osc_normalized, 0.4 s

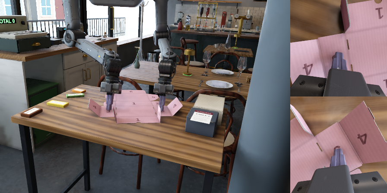R 376 14 838, 33 -7 -94, -22 -98 0, 0. L 353 275 838, 33 -7 -94, -22 -98 0, 0. Camera 1478 180 1305, -94 1 -34, -1 100 5

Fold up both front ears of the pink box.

[0.056, -0.177, 0.000, 0.000, 0.000, 0.000, 1.00, 0.278, -0.173, 0.000, 0.000, 0.000, 0.000, 1.00]
